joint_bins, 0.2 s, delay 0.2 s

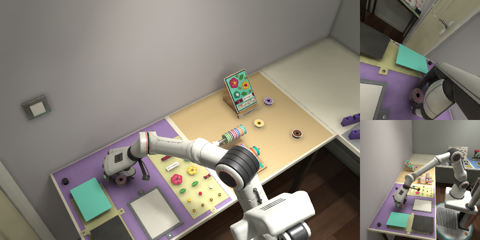R joints -26 24 100 33 35 -88, 609 357 825, 13 -5 -99, 35 94 0, 27, tips 21 33 177, 21 100 178, 9 62 105, -14 57 94, -30 55 84. Torso joints 384. Base. Camera -205 461 2147, 58 -27 -77, -43 -90 0

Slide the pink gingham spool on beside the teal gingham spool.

128 128 128 128 128 128 19 129 130 127 129 127 127 128 128 125 128 128 126 128 129 126 128 128 128 128
